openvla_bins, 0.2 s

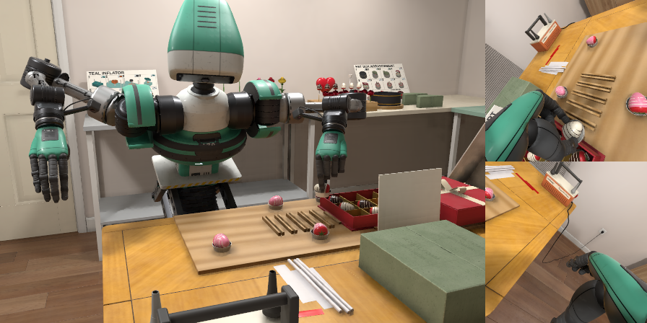R -406 58 978, 1 97 26, 34 24 -91, 96, tips 15 -12 123, 21 106 124, 4 106 125, -13 107 122, -28 104 102. L 210 59 1129, 1 97 25, 29 -24 93, 14, tips 15 -26 124, 15 -66 125, 7 -44 64, -10 -42 57, -22 -41 52. Base. Camera 435, -1 -97 -25

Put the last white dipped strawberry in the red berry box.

128 128 128 128 128 128 255 128 128 128 128 128 128 128 128 128 128 128 128 128 128 128 169 123 144 129 139 131 0 128 128 128 128 128 128 128 128 128 128 128 128 128 128 128 128 128 128
